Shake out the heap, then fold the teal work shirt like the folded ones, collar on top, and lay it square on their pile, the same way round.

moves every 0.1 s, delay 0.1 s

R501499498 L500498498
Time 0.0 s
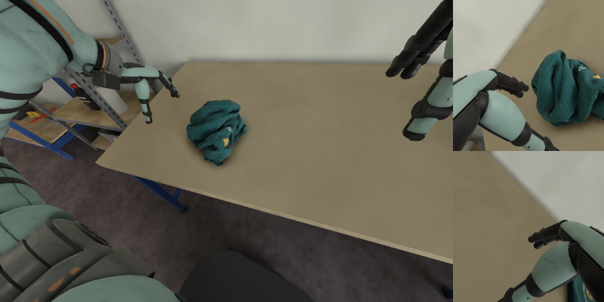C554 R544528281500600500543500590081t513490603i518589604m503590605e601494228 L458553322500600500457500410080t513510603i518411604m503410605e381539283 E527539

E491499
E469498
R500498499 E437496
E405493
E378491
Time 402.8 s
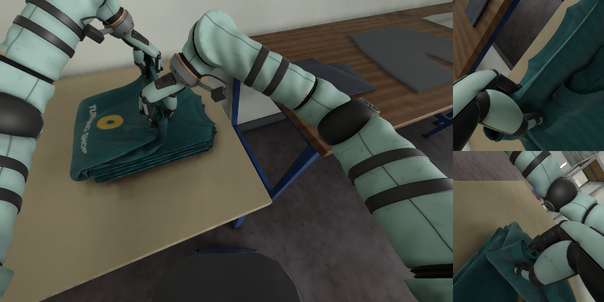C558 R464567311469595494412469464002t515533603i518547605m504547605e559554295 L445568357468595498412469463001t514468604i518454605m504453605e412544288 E500540

R513509503498500503500 L514508503499500504500
R513509504498500503500 L514508503498500504500
R514510504498500502500 L514508504498499504500
R514510503498500502500 L513509503499499504500
R513509503498500503500 L513509503499500504500
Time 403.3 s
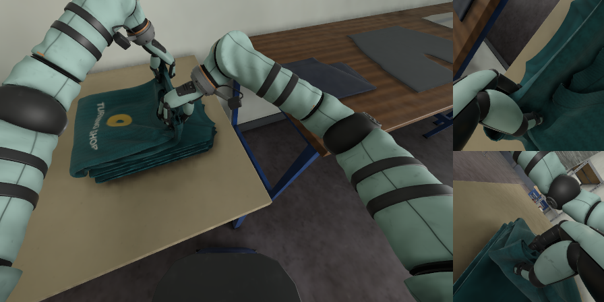C558 R470574313465593490413464466002t515533603i518547605m504547605e565561294 L452574360461592494415462464001t514468604i518454605m504453605e420545292 E500540

R513509503498500503500 L513508503499500503500
R512509503499500502500 L512507502499500503500
R510507502499499502500 L511507501499500503500
R508505502 L508505501499499503500
R506503501499500501500 L506503500
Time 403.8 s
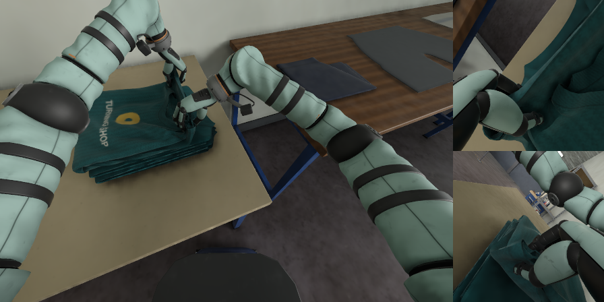C558 R476579315461591487415459466002t515533603i518547605m504547605e570567292 L458579362456589492418456465001t514468604i518454605m504453605e429545294 E500540

R504502500 L504500499
hold
hold
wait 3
R500498499 L499498498
hold
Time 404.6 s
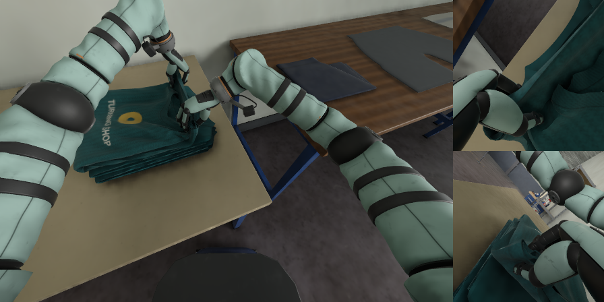C558 R477580316460591486416458467002t515533603i518547605m504547605e571568292 L459580363455589491418455464001t514468604i518454605m504453605e431545295 E500540

hold
hold
R502500499 L502500499499500501500
R502502499 L503502499499500502500
R503503499 L503502499499500503500
R503503499 L503502499
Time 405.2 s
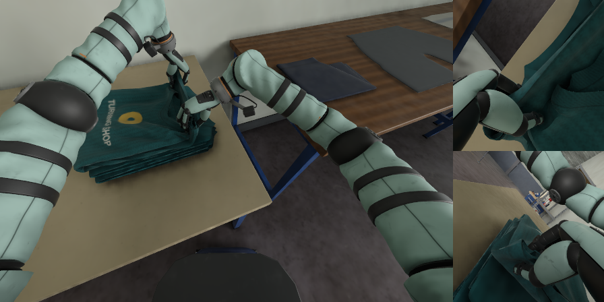C558 R478580316460591486416458467002t515533603i518547605m504547605e571568292 L459580363454588490419454465001t514468604i518454605m504453605e433545295 E500540

R503503499 L503502499499500502500
R503503499 L502502499499500502500
L502501498
hold
R500500499 L500499498i498522488
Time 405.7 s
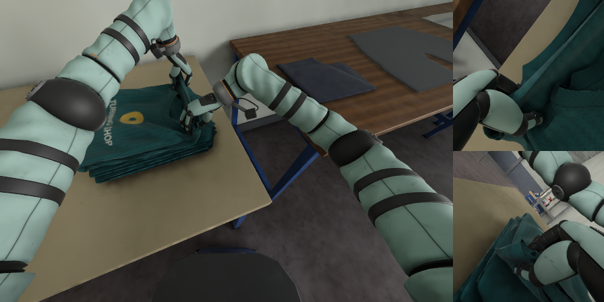C558 R479582316460591486416458467002t515533603i518547605m504547605e572570291 L460582364451586489420450466001t514468604i518454605m504453605e437545295 E500540

hold
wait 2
Rt502531483i498476488 Lt503468482
Rt501522489i499484492m500494496 Lt502477489i499514493m499506497
Rt499502498i500500498m500504499 Lt499497498i500499499m499495500
Rt498488501i501511500m500512501 Lt498511500i500488500m499488500
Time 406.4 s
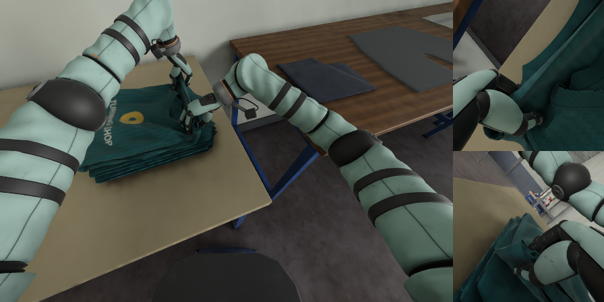C558 R479582316460591486416458467002t514532604i517547606m504547605e572570291 L460582364451586489420450466002t514468604i518454605m504453605e437545295 E500540

Rt499486501i503513500m500513501 Lt498514501i499487500m500488500
Rt499485501i502512500m500511501 Lt499515501i499487500m500490500
Rt500493500i501506500m500504500 Lt500508501i499494501m500496501
Ri500501500 Lt500502500i500499500
Rm500499500 Lm500501500
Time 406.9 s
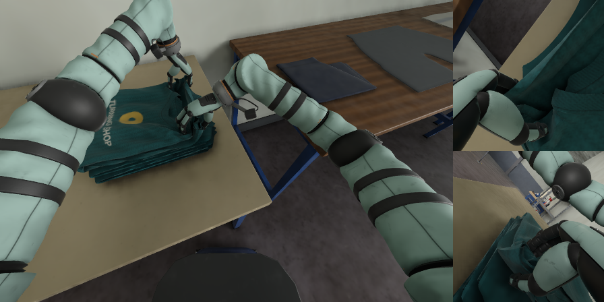C558 R479582316460591486416458467029t513519604i518561605m504561605e572570291 L460582364451586489420450466030t513482604i518439605m503439605e437545295 E500540

Rt500499501
Rt500500501i500500501 Li500501500
Rt500505500i500498500m500498500
Rt501510498i500495499m500496499
Ri500494499
Rt500505499i500497499
Rt499500500
